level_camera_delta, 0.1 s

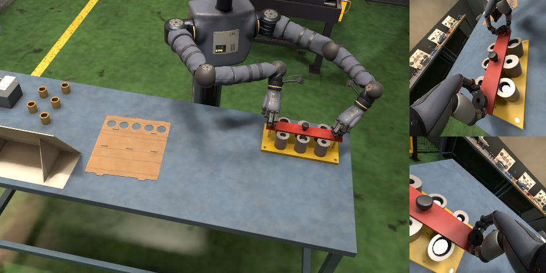R 359 1251 1314, 0 100 0, -18 0 -98, 31, tips 13 23 124, 24 69 125, 5 68 125, -10 43 56, -22 42 51. L 644 1250 1259, 0 100 0, 83 0 56, 31, tips 16 -23 124, 25 -69 126, 7 -70 125, -10 -42 56, -22 -41 51. Base. Camera 1371, 4 72 69, 100 -5 0

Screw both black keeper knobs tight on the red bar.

R502499500500500500487t500503500i500499500m501499500r500499500l501500500 L500499501500499500487t500497500i500501500m500501500r500500500l500500500 B500500500
